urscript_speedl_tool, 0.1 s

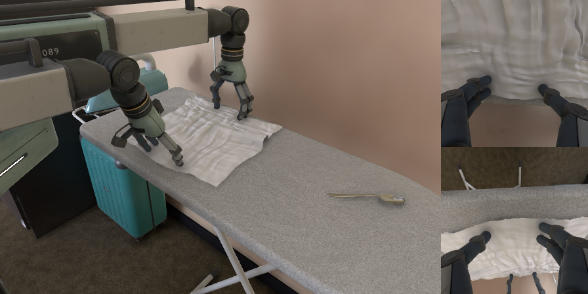R -131 440 636, 21 93 31, -76 -5 64, 78, tips 0 -49 145, 12 48 146, -12 45 147. L 28 442 858, -2 100 -5, -76 1 65, 78, tips 0 49 145, 12 -45 147, -12 -48 146. Camera 1338, 0 56 83, 100 0 0

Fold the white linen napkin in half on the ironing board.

speedl(in_tool([-0.004, 0.003, -0.005, -0.02, -0.03, 0.01]), a=5) # right
rq_move(133) # right
set_thumb([0.000, -0.008, -0.009]) # right
set_index([0.000, 0.000, 0.000]) # right
set_middle([0.000, -0.020, 0.000]) # right
speedl(in_tool([-0.001, -0.001, -0.006, 0.00, 0.00, 0.00]), a=5) # left
rq_move(130) # left
set_thumb([0.000, 0.000, 0.000]) # left
set_index([0.000, 0.020, 0.000]) # left
set_middle([0.000, 0.000, 0.000]) # left
